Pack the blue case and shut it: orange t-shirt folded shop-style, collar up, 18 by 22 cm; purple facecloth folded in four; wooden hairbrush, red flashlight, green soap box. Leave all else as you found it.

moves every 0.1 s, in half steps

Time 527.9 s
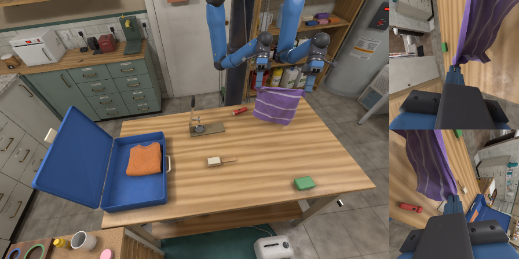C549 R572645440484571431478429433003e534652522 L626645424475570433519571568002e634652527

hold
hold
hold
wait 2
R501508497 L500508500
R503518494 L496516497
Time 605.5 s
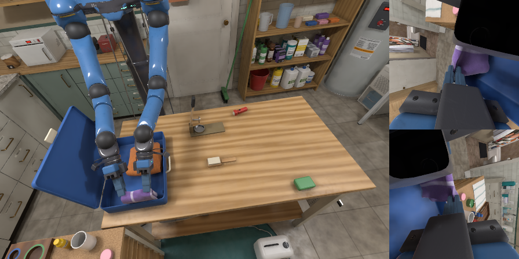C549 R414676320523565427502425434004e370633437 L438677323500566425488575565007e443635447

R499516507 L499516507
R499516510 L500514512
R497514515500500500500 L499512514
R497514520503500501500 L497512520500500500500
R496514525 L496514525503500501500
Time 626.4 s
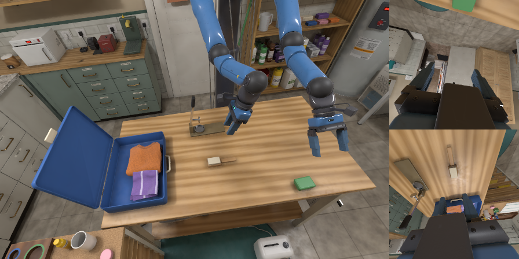C549 R526647374466594496512500401041e523605452 L611645337512568428599500517092e606602460

R500534500e500538500 L500534500e500538500
R500542500e501542502 L500542500e500540500
R500550500e499544503 L500552500e502540499
R500548500e501542502 L500548500e502540499
R500544500e501542502 L501542502e500540500
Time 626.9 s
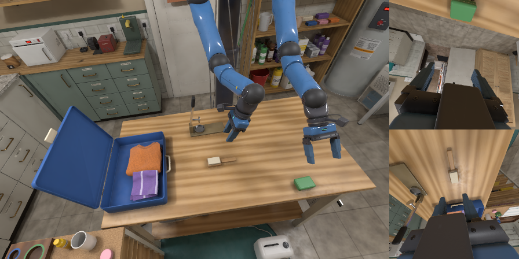C549 R526659374466594496512500401041e523616452 L611657337512568428599500517092e606613459

R501538502e501540502 L501538502e500540500
R499536503e501542502 L501538502e500540500
R500538500e500542500 L500540500e500540500
R500542500e500542500 L498542501e500542500
R500538500e500542500 L498538501e500540500
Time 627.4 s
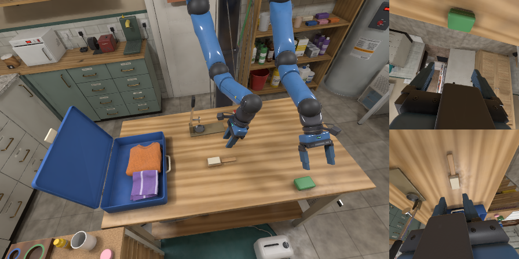C549 R526671374466594496512500401041e523628452 L611669337512568428599500517092e607624460

R500538500e500540500 L500538500e500540500
R500540500e500542500 L500540500e502540499
R500540500e500544500 L501540502e500542500
R498540501e501544502 L501540502e500542500
R498542501e501542502 L500542500e500540500
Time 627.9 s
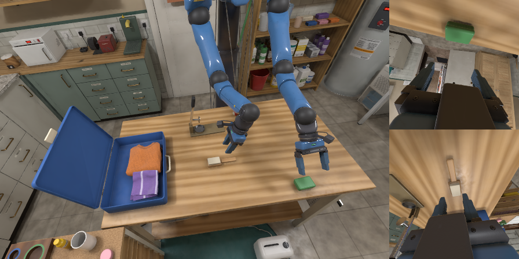C549 R526682374466594496512500401041e523639452 L611680337512568428599500517092e607636460

R500540500e501542502 L500540500e500540500
R501540502e501542502 L498540501e500542500
R501540502e501542502 L498540501e500542500
R500540500e500542500 L501538502e500542500
R500536500e500540500 L501536502e500542500
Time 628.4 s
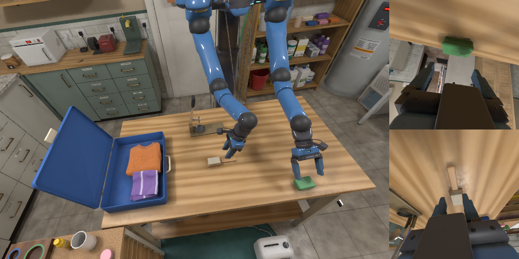C549 R526694374466594496512500401041e523651452 L611692337512568428599500517092e606647460

R500528500e500538500 L500530500e500540500
R500518500e500530500 L500520500e500530500
R500508500 Le500514500
hold
L499500503
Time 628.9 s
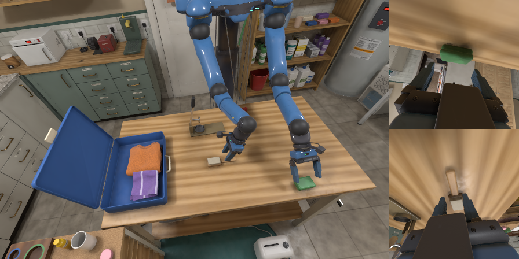C549 R526698374466594496512500401041e523657452 L611696337512568428599500517092e607654460

hold
hold
R497514499 L501512497
R495524496 L503524496500502500500
R495526496 L503528498
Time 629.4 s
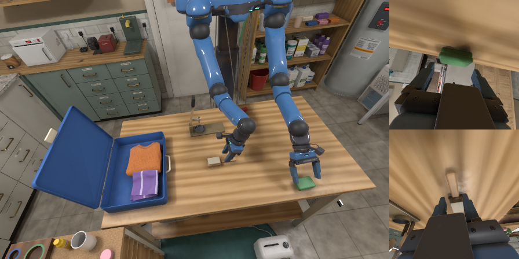C549 R525701374466594496512500401041e523657452 L611699337512568428599500516092e607653459

R496524497 L502526499
R497522499 L500522500
R498520501 L500518500
R498518501 L500518500
R498514501 L500516500
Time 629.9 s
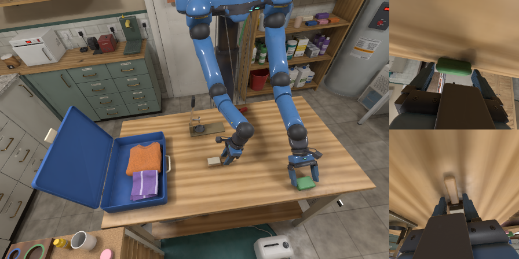C549 R524707373466594496512500401041e522657452 L611705337512568428599500516092e607651458

R500508500 L500510500
hold
hold
hold
R501500502498500501494 L498498501500500500494
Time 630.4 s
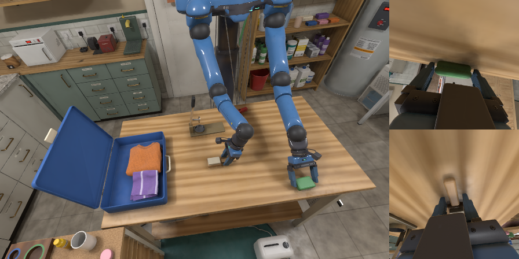C549 R524708373466594496512500401041e522657452 L611707337512568428599500516092e607650457

R500500500
R500500500500500500500 L500500500
hold
R498498501500500500494 L501500502500500500494
R498498501500500500493
